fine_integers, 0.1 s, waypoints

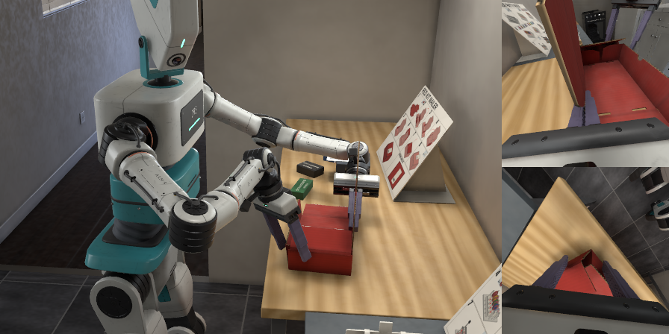R 428 -121 59, 33 15 -93, -70 70 -14, 85. L 569 77 36, 1 -87 -49, -100 -1 -1, 3. Base. Camera 572 -1452 830, -17 91 -38, 98 19 1
42825,-12134,5878,-10873,25524,84,8470,56926,7743,3577,15760,-15775,9387,257,0,0,0

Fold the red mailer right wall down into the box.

43267,-11520,6141,-12126,24810,-803,8463,56828,7805,2978,15728,-15793,9304,0,12,16,9
